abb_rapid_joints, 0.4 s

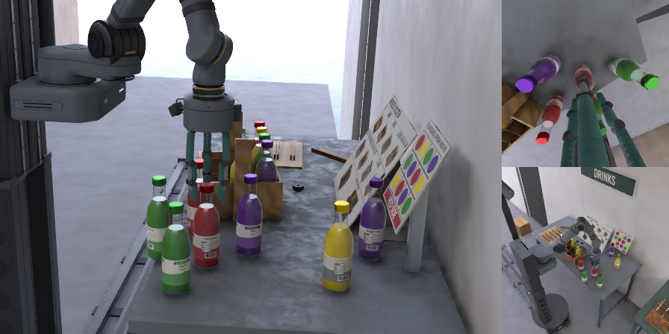R joints 25 14 32 124 -7 28 -57, 443 -258 163, 0 0 -100, 19 -98 0, 50. Torso joints 821. Base. Camera 660 -1590 660, -9 95 -31, 99 11 3
MoveAbsJ [24.9,13.6,31.8,124.0,-7.4,28.3,-56.8], vmax, fine, tool0;
g_MoveTo 49.9;
Set_torso [821.2];
Set_base [0.0,0.0,0.0];

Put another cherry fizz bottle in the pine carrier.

g_MoveTo 9.3;
